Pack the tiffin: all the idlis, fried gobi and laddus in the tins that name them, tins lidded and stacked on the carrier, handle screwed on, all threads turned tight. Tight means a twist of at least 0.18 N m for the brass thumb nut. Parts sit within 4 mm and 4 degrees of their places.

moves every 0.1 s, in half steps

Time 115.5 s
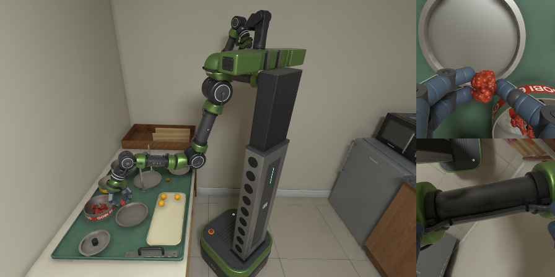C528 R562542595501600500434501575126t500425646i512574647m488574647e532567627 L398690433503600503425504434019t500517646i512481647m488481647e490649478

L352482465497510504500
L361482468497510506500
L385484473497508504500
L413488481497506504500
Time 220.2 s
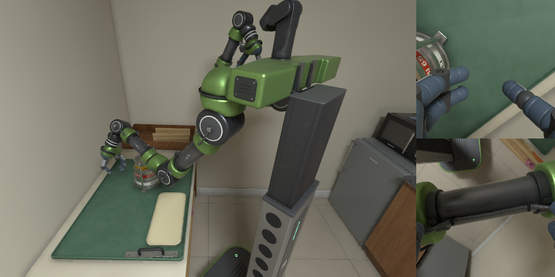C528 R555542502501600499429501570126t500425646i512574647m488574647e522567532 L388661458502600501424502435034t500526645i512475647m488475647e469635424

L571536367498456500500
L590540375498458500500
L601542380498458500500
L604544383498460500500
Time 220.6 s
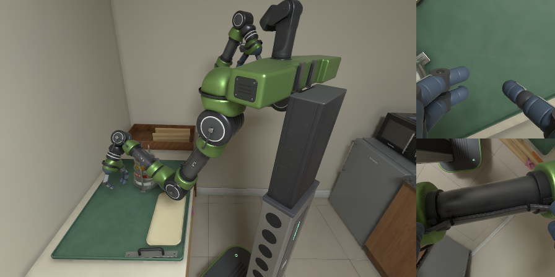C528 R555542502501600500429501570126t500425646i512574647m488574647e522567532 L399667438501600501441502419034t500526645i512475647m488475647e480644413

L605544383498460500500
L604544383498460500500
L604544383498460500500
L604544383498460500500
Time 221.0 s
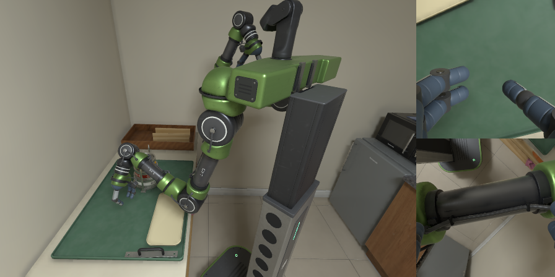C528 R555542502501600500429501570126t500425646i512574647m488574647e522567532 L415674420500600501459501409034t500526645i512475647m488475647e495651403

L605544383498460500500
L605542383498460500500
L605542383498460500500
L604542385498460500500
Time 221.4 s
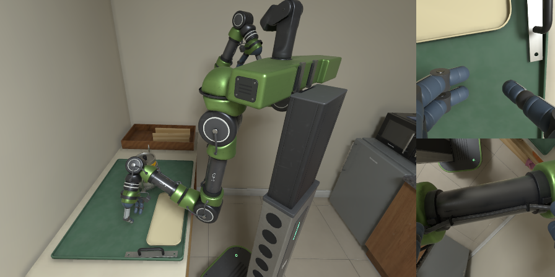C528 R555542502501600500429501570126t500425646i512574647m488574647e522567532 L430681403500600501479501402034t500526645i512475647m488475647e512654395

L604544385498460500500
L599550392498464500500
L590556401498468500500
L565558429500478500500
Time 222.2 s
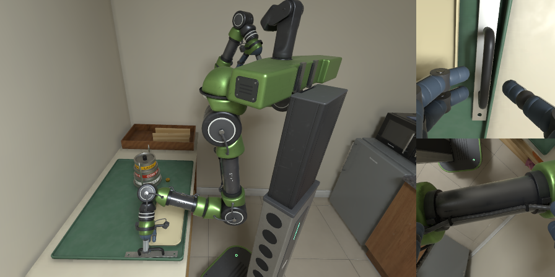C528 R555542502501600500429501570126t500425646i512574647m488574647e522567532 L449695380499600500504500400034t500526645i512475647m488475647e534652393

hold
hold
hold
L502514498498500498500
L502530498
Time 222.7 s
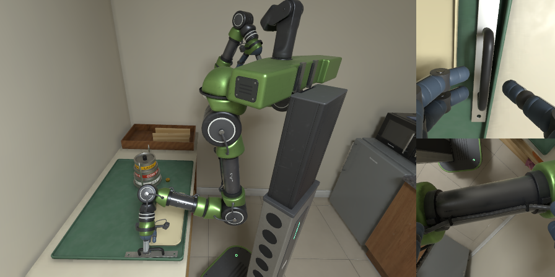C528 R555542502501600500429501570126t500425646i512574647m488574647e522567532 L449696380500600500504500400034t500526645i512475647m488475647e534652393

L502540498
L502542498
L502538498
L502532498
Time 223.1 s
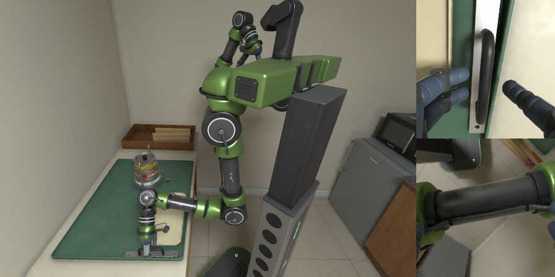C528 R555542502501600500429501570126t500425646i512574647m488574647e522567532 L449702380500600499504499400034t500526645i512475647m488475647e534652393

hold
hold
hold
hold
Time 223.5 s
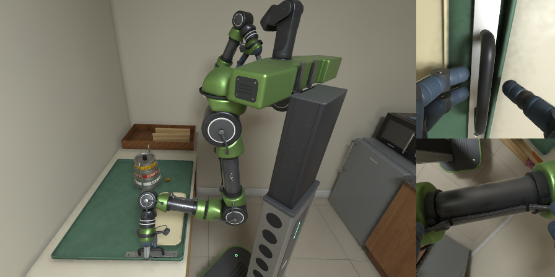C528 R555542502501600500429501570126t500425646i512574647m488574647e522567532 L449704380500600499504499400034t500526645i512475647m488475647e535652393

L502500500
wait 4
L502500500
hold
hold
Lt500496500i500505500m500505500
hold
Lt500496500i500505500m500505500
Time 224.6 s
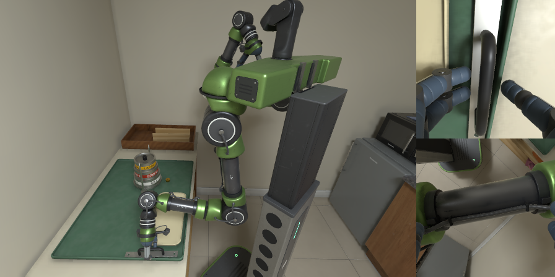C528 R555542502501600500429501570126t500425646i512574647m488574647e522567532 L449705380500600499504499400029t500524645i512478647m488478647e535652393

Lt500496500i500505500m500505500
Lt500496500i500505500m500505500
Lt500496500i500505500m500505500
Lt500496501i500505500m500505500
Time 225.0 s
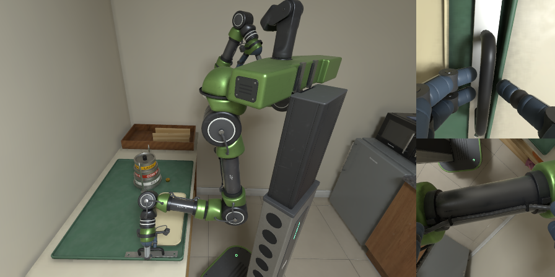C528 R555542502501600500429501570126t500425646i512574647m488574647e522567532 L449705380500600499504499400019t500519645i512483647m488484647e535652393

Lt500496501i500505500m500505500
Lt500496500i500505500m500505500
Lt500494500i500505500m500506500
Lt500494500i500505500m500506500
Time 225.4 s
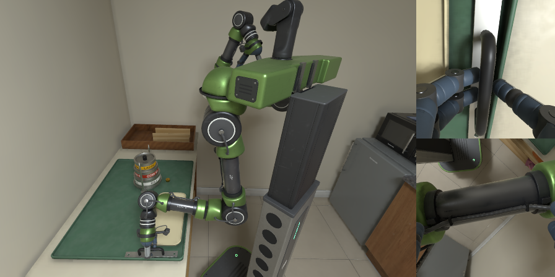C528 R555542502501600500429501570126t500425646i512574647m488574647e522567532 L449705380500600499504499400009t500514646i512489647m488489647e535652393

Lt500495500i500505500m500506500
Lt500494500i500506500m500505500
Lt500498499i500501499m500501499
Lt500495498i500504498m500504498
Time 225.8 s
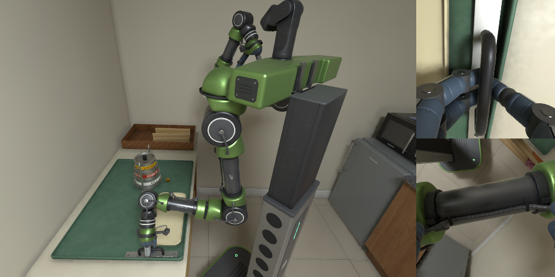C528 R555542502501600500429501570126t500425646i512574647m488574647e522567532 L449705380500600499504499400000t500508645i512494646m488495646e535652393

Lt500491496i500507497m500507497
L502488500t500487494i500510496m500510496
L502468500t500489495m500509496
L497442506500502500500
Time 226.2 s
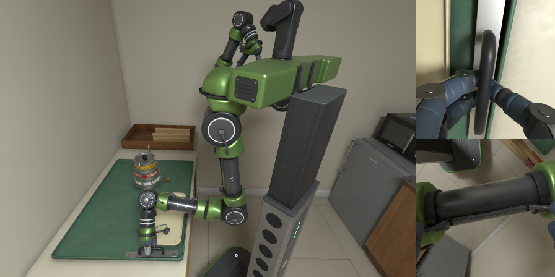C528 R555542502501600500429501570126t500425646i512574647m488574647e522567532 L449703380500600499504499400000t500504644i512497645m488497646e535652393

L488416520500508500500
L476400544500520500500
L459398572500534500500
L448402596502546500500
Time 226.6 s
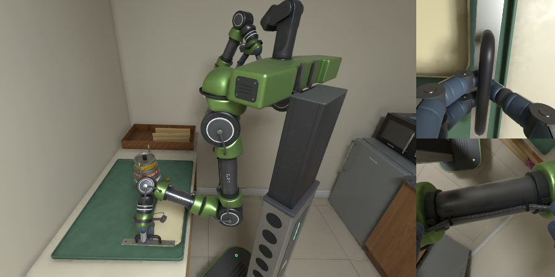C528 R555542502501600500429501570126t500425646i512574647m488574647e522567532 L445689387500600499493499400000t500504644i512497645m488497646e531653392

L440406611502552500500
L437408617502556500500
L435408620502556500500
L435410620502558500500
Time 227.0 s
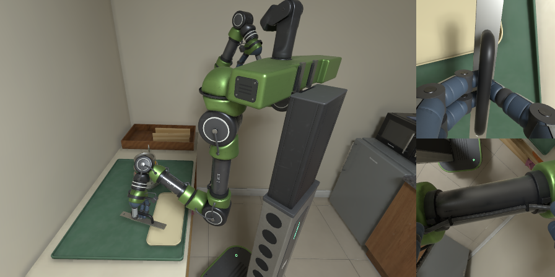C528 R555542502501600500429501570126t500425646i512574647m488574647e522567532 L435675404500600499465499406000t500504644i512497645m488497646e518654393

L435410618502558500500
L435412618502558500500
L435410618502558502500
L435410620502556502500
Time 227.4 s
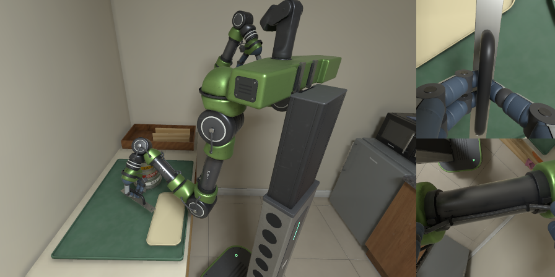C528 R555542502501600500429501570126t500425646i512574647m488574647e522567532 L425662422500600500439500421000t500504644i512497645m488497646e503653401

L435410620500556502500
L437412621500558500500
L442414625500560500500
L455424631502562500500
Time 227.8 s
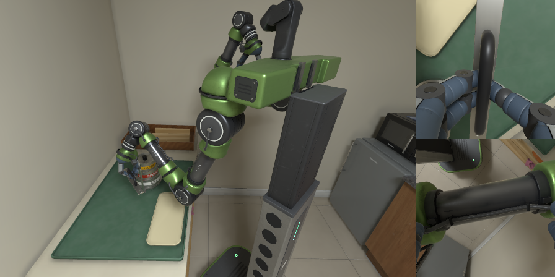C528 R555542502501600500429501570126t500425646i512574647m488574647e522567532 L416650441500600499418500443000t500504644i512497645m488497646e488648412

L472438639502562502500
L493458648502564502500
L518480651502562502500
L536498647502560500500
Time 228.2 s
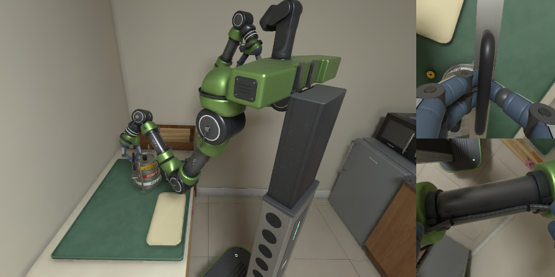C528 R555542502501600500429501570126t500425646i512574647m488574647e522567532 L414644463500600499404500472000t500504644i512497645m488497646e482642423

L544510635502554500500
L543514613502544500500
L536514586502534500500
L526510557502522500500
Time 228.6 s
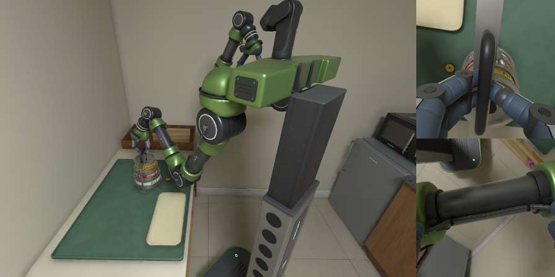C528 R555542502501600500429501570126t500425646i512574647m488574647e522567532 L420646480500600499400500495000t500504644i512497645m488497646e484641429

hold
L508500513
hold
hold
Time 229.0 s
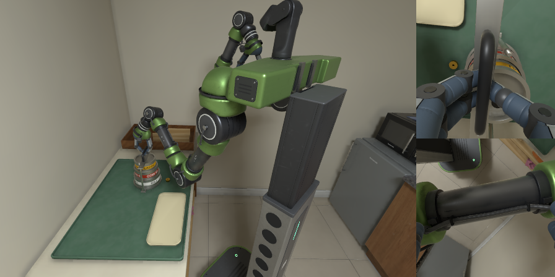C528 R555542502501600500429501570126t500425646i512574647m488574647e522567532 L421646483500600500400500499000t500504644i512497645m488497646e485641430

hold
L494498515
L484498534502502502500
L472498564
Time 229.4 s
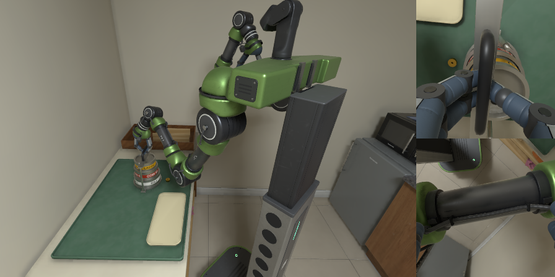C528 R555542502501600500429501570126t500425646i512574647m488574647e522567532 L420646486500600500400500499000t500504644i512497645m488497646e484640431

L463498584
L461500588500502502500
L466504579500502500500
L477512556
